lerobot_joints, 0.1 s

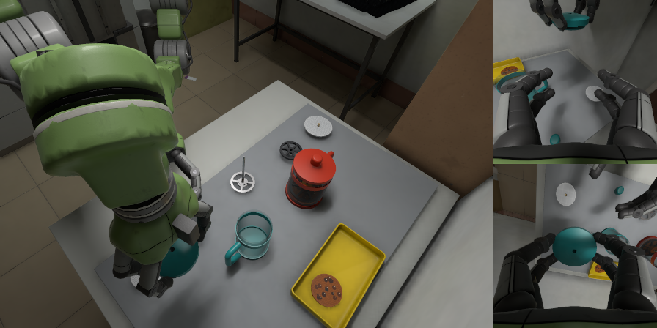R joints 3 58 44 15 69 -159 -39, 671 -232 215, 0 0 -100, -26 97 0, 54, tips 19 -35 146, 18 35 146, -18 35 146, -18 -36 146. L joints -41 -8 43 85 4 -58 116, 574 -185 144, 81 -51 -31, -53 -85 0, 68, tips 18 42 147, 18 -42 146, -18 -42 147, -18 42 147. Torso joints 694. Base. Camera 825 -265 600, -39 44 -81, 71 70 4
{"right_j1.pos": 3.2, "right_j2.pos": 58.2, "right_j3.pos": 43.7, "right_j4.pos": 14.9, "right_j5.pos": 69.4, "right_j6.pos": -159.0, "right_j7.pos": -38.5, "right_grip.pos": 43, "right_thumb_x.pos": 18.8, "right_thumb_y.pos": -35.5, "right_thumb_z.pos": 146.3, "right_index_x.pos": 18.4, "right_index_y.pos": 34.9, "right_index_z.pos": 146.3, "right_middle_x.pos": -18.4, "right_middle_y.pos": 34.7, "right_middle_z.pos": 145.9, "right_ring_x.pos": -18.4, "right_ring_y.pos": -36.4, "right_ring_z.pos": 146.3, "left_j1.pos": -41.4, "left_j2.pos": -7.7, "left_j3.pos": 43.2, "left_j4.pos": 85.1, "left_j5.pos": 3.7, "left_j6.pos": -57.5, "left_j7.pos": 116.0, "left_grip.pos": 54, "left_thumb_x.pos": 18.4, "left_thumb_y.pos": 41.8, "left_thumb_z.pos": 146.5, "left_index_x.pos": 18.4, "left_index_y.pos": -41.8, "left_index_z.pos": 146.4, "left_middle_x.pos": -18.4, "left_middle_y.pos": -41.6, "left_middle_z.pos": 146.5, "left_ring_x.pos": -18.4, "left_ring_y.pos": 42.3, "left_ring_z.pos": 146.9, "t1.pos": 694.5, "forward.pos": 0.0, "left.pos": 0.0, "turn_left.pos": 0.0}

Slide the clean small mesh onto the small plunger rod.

{"right_j1.pos": 3.2, "right_j2.pos": 58.1, "right_j3.pos": 44.0, "right_j4.pos": 14.8, "right_j5.pos": 69.5, "right_j6.pos": -159.1, "right_j7.pos": -38.4, "right_grip.pos": 31, "right_thumb_x.pos": 18.8, "right_thumb_y.pos": -27.8, "right_thumb_z.pos": 145.2, "right_index_x.pos": 16.4, "right_index_y.pos": 23.2, "right_index_z.pos": 143.8, "right_middle_x.pos": -20.4, "right_middle_y.pos": 22.8, "right_middle_z.pos": 144.3, "right_ring_x.pos": -20.4, "right_ring_y.pos": -23.4, "right_ring_z.pos": 144.3, "left_j1.pos": -45.1, "left_j2.pos": 0.9, "left_j3.pos": 40.8, "left_j4.pos": 75.5, "left_j5.pos": 0.4, "left_j6.pos": -58.6, "left_j7.pos": 120.3, "left_grip.pos": 54, "left_thumb_x.pos": 18.4, "left_thumb_y.pos": 42.0, "left_thumb_z.pos": 146.5, "left_index_x.pos": 18.4, "left_index_y.pos": -42.1, "left_index_z.pos": 146.4, "left_middle_x.pos": -18.4, "left_middle_y.pos": -42.0, "left_middle_z.pos": 146.5, "left_ring_x.pos": -18.4, "left_ring_y.pos": 42.0, "left_ring_z.pos": 146.9, "t1.pos": 694.5, "forward.pos": 0.1, "left.pos": 0.0, "turn_left.pos": 0.0}
